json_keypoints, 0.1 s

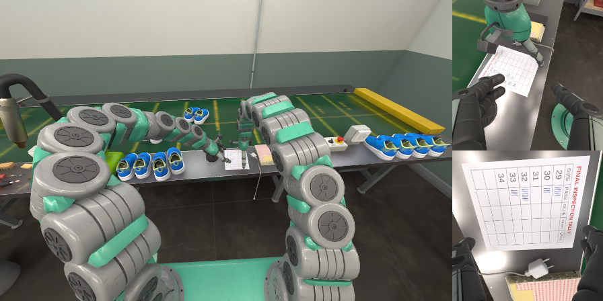R 696 -136 804, 0 0 -100, 100 -1 0, 126, tips 0 -91 135, 12 89 136, -12 90 136. L 615 -28 905, 20 -63 -75, -95 -30 0, 75, tips 0 47 146, 12 -45 146, -12 -45 146. Camera 32 -4 1496, 72 -3 -69, -5 -100 0
{"right": {"points": [695.3, -136.6, 924.2, 622.6, -135.5, 804.1, 768.7, -136.7, 804.4], "thumb": [0.0, -91.0, 135.1], "index": [11.5, 89.4, 136.4], "middle": [-11.5, 90.2, 135.9]}, "left": {"points": [590.7, 48.3, 994.4, 569.6, -42.3, 904.9, 660.1, -13.5, 904.8], "thumb": [0.0, 47.0, 145.7], "index": [11.5, -45.1, 146.5], "middle": [-11.5, -45.1, 146.5]}}

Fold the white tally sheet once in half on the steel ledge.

{"right": {"points": [695.9, -136.3, 917.0, 623.1, -135.1, 796.8, 769.2, -136.4, 797.2], "thumb": [0.0, -87.5, 137.1], "index": [11.5, 85.9, 138.5], "middle": [-11.5, 86.7, 138.0]}, "left": {"points": [590.7, 48.3, 994.4, 569.3, -42.4, 904.9, 660.2, -13.5, 904.8], "thumb": [0.0, 47.1, 145.7], "index": [11.5, -45.4, 146.4], "middle": [-11.5, -45.4, 146.4]}}
